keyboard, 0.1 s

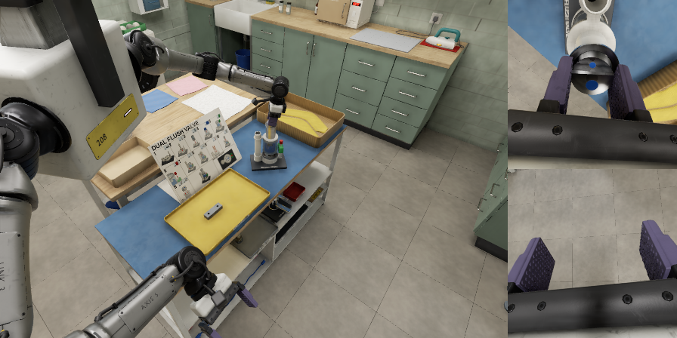R -39 688 215, 67 57 -48, -58 0 -81, 94. L 84 744 1108, -18 98 0, 0 0 100, 41. Base. Camera 1012, 0 69 72, 100 0 0

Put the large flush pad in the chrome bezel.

L> r5 x3
